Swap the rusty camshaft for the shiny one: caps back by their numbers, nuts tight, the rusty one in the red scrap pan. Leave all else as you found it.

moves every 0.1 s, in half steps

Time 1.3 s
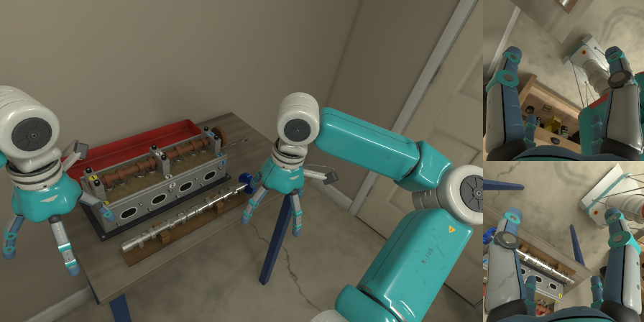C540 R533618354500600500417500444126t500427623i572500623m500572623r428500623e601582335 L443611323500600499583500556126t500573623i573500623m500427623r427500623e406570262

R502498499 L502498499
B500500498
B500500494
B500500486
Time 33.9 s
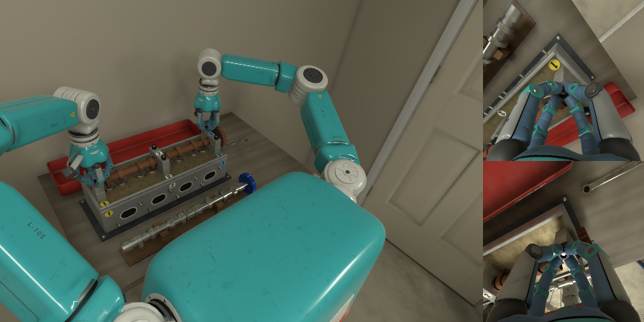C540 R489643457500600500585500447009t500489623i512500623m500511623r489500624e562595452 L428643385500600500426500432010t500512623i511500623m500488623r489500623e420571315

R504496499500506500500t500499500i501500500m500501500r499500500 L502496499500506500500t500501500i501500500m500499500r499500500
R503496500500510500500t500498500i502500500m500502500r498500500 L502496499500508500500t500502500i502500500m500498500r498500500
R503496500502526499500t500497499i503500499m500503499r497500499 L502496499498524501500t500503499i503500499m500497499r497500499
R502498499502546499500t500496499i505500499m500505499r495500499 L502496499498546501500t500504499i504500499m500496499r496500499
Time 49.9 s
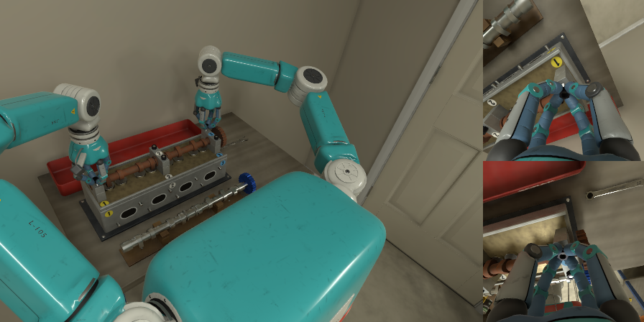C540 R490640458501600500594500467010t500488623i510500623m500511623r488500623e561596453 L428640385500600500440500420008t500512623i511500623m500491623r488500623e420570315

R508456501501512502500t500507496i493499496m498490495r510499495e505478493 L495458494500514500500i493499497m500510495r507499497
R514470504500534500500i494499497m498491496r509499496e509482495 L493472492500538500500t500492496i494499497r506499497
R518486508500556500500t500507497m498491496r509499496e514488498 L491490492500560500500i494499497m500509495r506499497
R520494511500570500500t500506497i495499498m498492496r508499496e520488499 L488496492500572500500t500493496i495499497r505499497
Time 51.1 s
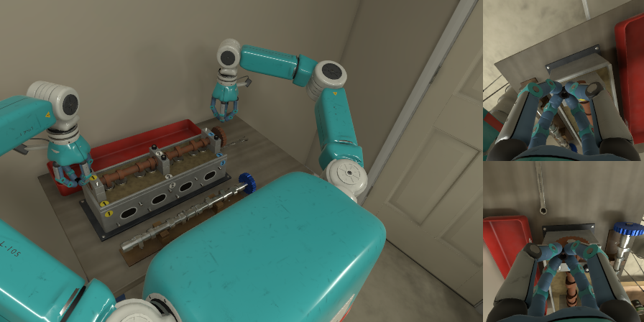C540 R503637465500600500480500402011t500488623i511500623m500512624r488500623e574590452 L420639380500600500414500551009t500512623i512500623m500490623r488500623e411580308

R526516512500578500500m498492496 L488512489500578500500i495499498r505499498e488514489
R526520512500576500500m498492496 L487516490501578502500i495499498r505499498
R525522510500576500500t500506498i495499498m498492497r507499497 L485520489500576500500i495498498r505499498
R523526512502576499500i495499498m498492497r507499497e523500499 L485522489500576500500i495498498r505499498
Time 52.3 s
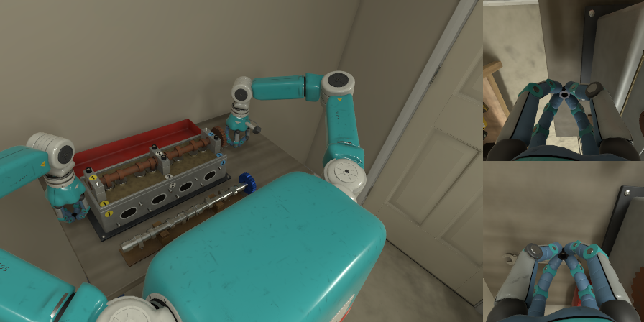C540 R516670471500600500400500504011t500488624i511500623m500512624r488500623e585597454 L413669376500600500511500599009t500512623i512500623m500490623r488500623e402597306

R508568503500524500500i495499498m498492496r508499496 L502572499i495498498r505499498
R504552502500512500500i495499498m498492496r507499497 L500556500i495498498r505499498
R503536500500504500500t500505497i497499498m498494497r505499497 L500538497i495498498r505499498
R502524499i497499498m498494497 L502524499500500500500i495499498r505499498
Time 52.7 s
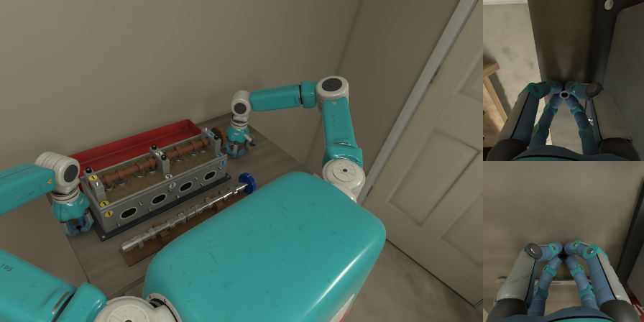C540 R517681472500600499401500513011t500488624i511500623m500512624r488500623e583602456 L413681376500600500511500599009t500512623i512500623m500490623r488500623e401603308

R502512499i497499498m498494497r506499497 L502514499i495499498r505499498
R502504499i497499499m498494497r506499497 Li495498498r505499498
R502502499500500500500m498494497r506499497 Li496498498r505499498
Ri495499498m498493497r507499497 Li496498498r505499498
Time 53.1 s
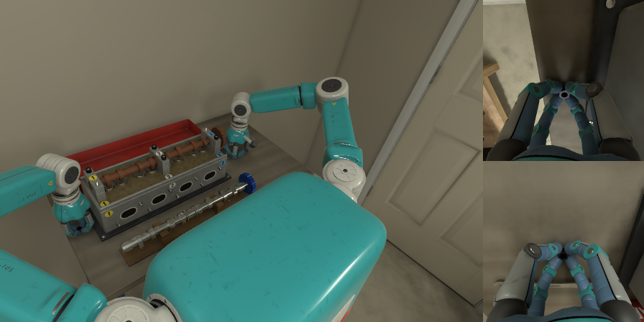C540 R517682472500600500401500513011t500488623i511500623m500512623r488500623e583603456 L413681376500600500511500599009t500512623i512500623m500490623r488500623e401604308

Ri494499498m498492497r508499497 Li496498498r505499498
Ri495499498m498492497r508499497 Lt500497499i498499499m500504498r502499499
Ri495499498m498492497r507499497 L500502500t500500501i499500500m500500501r500500501
Rt500506497i495499497m498493496 Lt500502500i501500500m500498500r498500500
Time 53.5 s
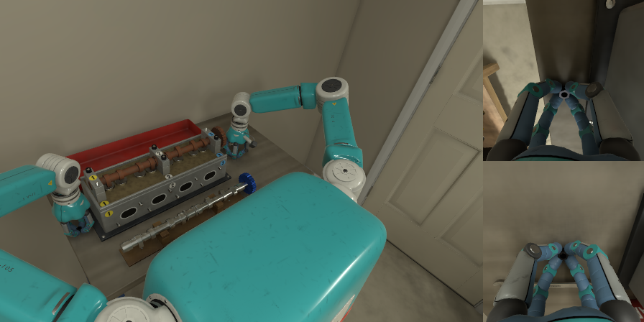C540 R517682472500600500401500513011t500488623i511500623m500512623r488500623e583603456 L413681376500600500511500599010t500513624i513500623m500489623r487500623e401604308

Ri495499497m498493496r507499496 L502500499t500503500i503500500m500497500r497500500
Ri495499498m498493497r507499497 L502484499t500504500i504500500m500496500r496500500
Ri495499498m498493497r507499497 L502452499t500505500i505500500m500493500r495500500
Ri495499498m498493497r507499497 L500416500
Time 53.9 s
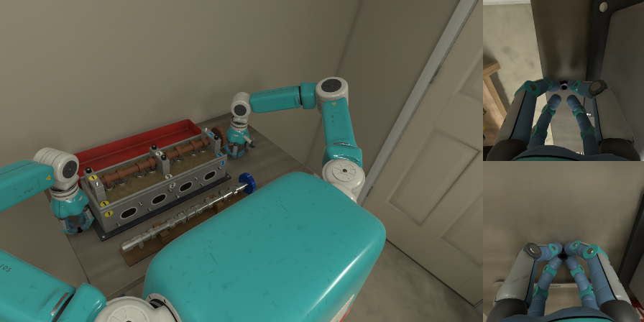C540 R517682472500600500401500513011t500488623i511500623m500512623r488500623e583603456 L413675376500600500511500599019t500517623i516500623m500485623r484500623e401602307

Ri495499498m498493497r507499497 L502390499t500502500e513446484
Ri495499498m498493497r507499497 L504376502500504500500e516442488
Ri495499498m498493497r507499497 L508374506500510500500e517450496
Ri495499498m498493497r507499497 L517384520500530500500e520458514
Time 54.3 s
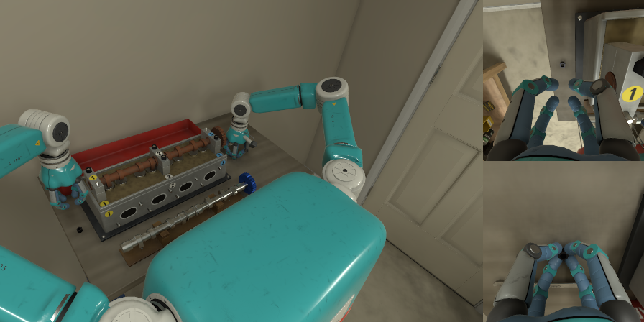C540 R517682472500600500401500513011t500488623i511500623m500512623r488500623e583603456 L414649377500600500517500598023t500518623i518500623m500482623r482500623e404591305

Ri495499498m498493497r507499497 L531396536500558500500
Ri495499498m498493497r507499497 L546422553498580501500
Ri495499498m498493497r507499497 L551460559498592501500
Ri495499498m498493497r507499497 L552484563500596500500
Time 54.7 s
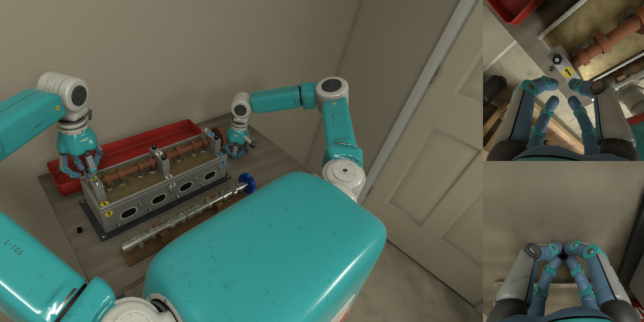C540 R517682472500600500401500513011t500488623i511500623m500512623r488500623e583603456 L424636388500600500570500571023t500518623i518500623m500482623r482500623e410586315

Ri495499497m498493497r507499496 L552492563500598500500
Ri495499497m498493497r507499496 L553492562498598501500
Rm498493497r507499496 L553492562500598500500
Ri495499498m498493497r507499497 L552492563500598500500e545508564
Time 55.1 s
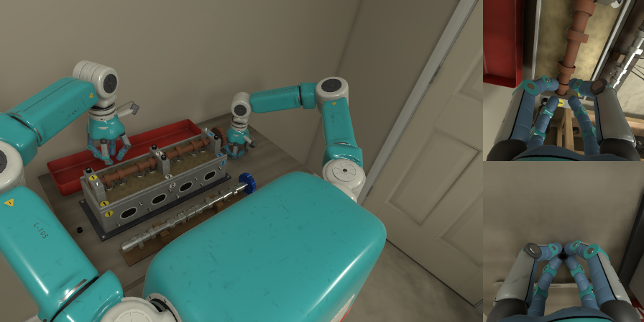C540 R517682472500600500401500513011t500488623i511500623m500512623r488500623e583603456 L435635402500600500600500506023t500518623i518500623m500482623r482500623e417590330

Ri495499498m498493497r507499497 L551492562500598500500
Ri495499498m498493497r507499497 L553490562500598500500
Rm498493497r508499496 L553492562500598500500
Ri495499498m498493498r508499497 L552492561501598502500
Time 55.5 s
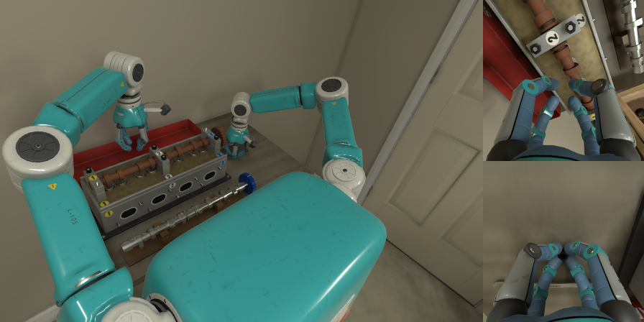C540 R517682472500600500401500513011t500488623i511500623m500512623r488500623e583603456 L446634416500600499579499438023t500518623i518500623m500482623r482500623e429592344

Ri495499498m498493498r507499497 L552492561501598502500
Ri495499498m498493498r507499497 L546506553500584500500
Ri495499497m498494497r507499496 L534532539500562500500
Ri495499497m498493497r507499496 L518544521501536502500
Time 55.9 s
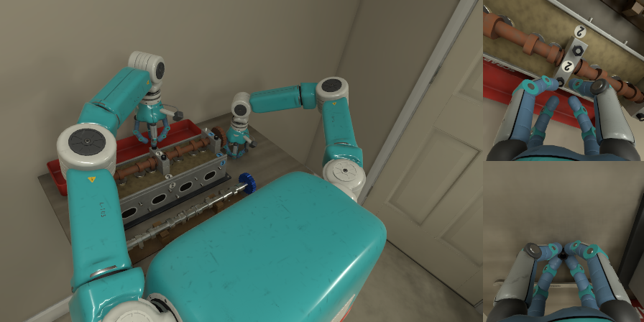C540 R517682472500600500401500513011t500488623i511500623m500512623r488500623e583603456 L455638426500600500535499406023t500518623i518500623m500482623r482500623e443596355

Ri495499497m498493497r507499496 L505542509501514502500
Ri495499498m498494497r507499496 L501528502500504500500
Ri495499498m498494497r507499496
Ri495499498m498494497r507499496 L502500499
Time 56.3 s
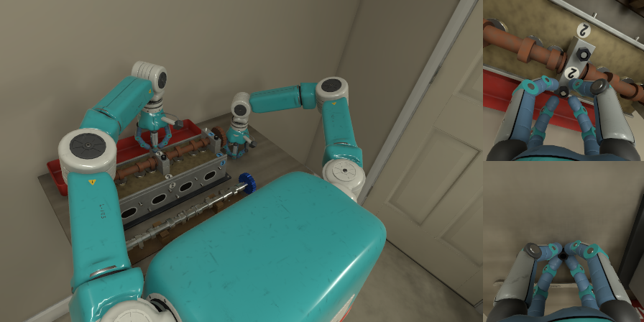C540 R517682472500600500401500513011t500488623i511500623m500512623r488500622e583603456 L455643426500600500531500405023t500518623i518500623m500482623r482500623e443599356

Ri495499498m498493498r507499497
Ri495499498m498493498r507499497
Rt500503499i497500499m499497499r504500499 L502498499500498500500t500494500i495500500m500505500r505500500
R502500499t500501500i500500499m500500499r501500500 L502500499500496500500
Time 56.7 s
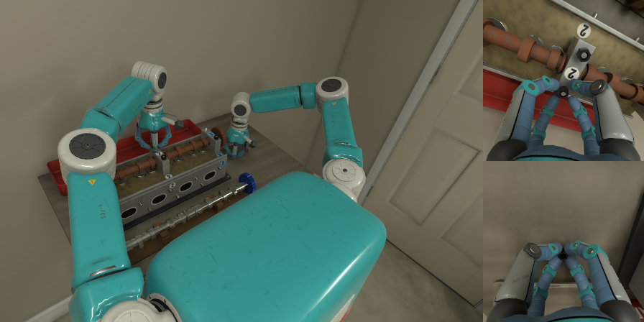C540 R517682472500600500401500513011t500488623i511500623m500512623r488500623e583603456 L455643426500600500532500405019t500516624i516500623m500484623r483500623e443599356

R502498499t500499500i502500500m500502500r499500500 L500500500500496500500t500494500i495500500m500505500r505500500
Rt500497500i503500500m500503500r497500499 L500500500500496500500t500494500i494500500m500505500r505500500
R502480499t500495500i504500500m500504500r496500499 L500500500500494500500t500494500i494500500m500505500r505500500
R502448499500502500500i504500500m500504500 L502500499500494500500t500499500i499500500m500506500r503500500
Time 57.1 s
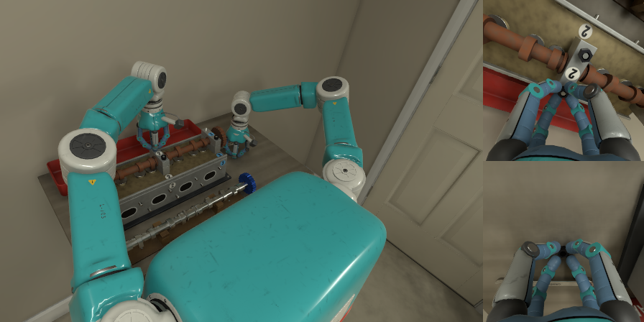C540 R517679472500600500401500513018t500484623i514500623m500515623r485500622e584602456 L455643426500600500536500407010t500511625i512500624m500487624r487500624e443599356

R498414494500510500500i504500500 L500500500501484502500t500490494i487500492m500513492r513500492
R494392490500526500500m500502500r498500501 L500502500501468502500t500482487i475500482m500525482r525500482
R490380482500542500500t500499500e501450483 L502500499500442500500t500475481i467500473m500532472r532500473
R487378479500554500500e499446480 L502498499502412499500m500531474r531500475
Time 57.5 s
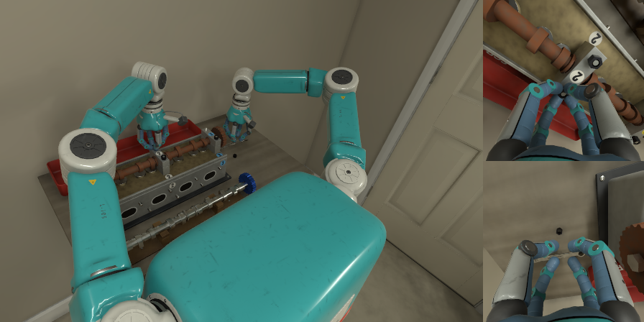C540 R515656469500600500407500536022t500482623i517500623m500518623r483500623e585594453 L455643426500600499564500423007t500510623i511500622m500489623r490500622e443599356

R483392475500568500500e490454482 L502498499502394499500t500477484i469500475m500531475r530500476
R478416466500584500500e484460485 L502498499501388502500
R476438463500596500500e480464486 L500496500500386500500
R475452461500598500500e477468486 L500496500500388500500
